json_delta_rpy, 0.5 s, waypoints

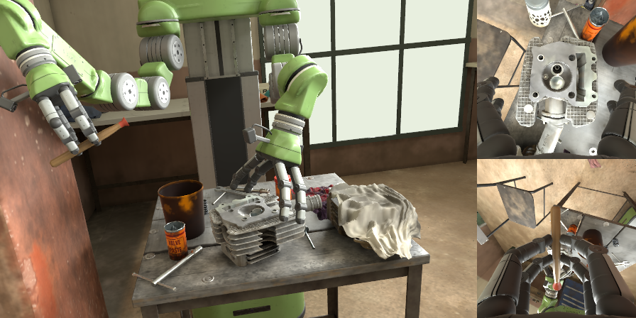R 670 -311 259, 29 40 -87, -92 -13 -36, 7, tips 19 -12 146, 18 11 146, -18 11 146, -18 -12 145. L 685 0 100, 16 -41 -90, -93 -37 0, 126, tips 19 92 134, 18 -92 135, -18 -93 134, -18 92 135. Base. Camera 1329 -97 398, -95 9 -29, 12 99 -9

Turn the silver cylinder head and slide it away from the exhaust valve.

{"right": {"position": {"x": -0.3, "y": 0.2, "z": 0.2}, "rotation": {"roll": -0.1, "pitch": 0.0, "yaw": 0.0}, "grip": 0.00, "thumb": {"thumb_x": 0.2, "thumb_y": 24.9, "thumb_z": -13.9}, "index": {"index_x": 1.0, "index_y": -35.9, "index_z": -24.0}, "middle": {"middle_x": 1.0, "middle_y": -34.3, "middle_z": -21.1}, "ring": {"ring_x": 0.0, "ring_y": 35.1, "ring_z": -22.0}}, "left": {"position": {"x": 3.9, "y": -10.1, "z": -22.9}, "rotation": {"roll": -0.1, "pitch": -0.2, "yaw": 0.1}, "thumb": {"thumb_x": 0.0, "thumb_y": -1.0, "thumb_z": 1.2}, "index": {"index_x": 0.0, "index_y": 1.6, "index_z": 0.8}, "middle": {"middle_x": 0.0, "middle_y": 2.0, "middle_z": 1.0}, "ring": {"ring_x": 0.0, "ring_y": -1.0, "ring_z": 1.3}}}
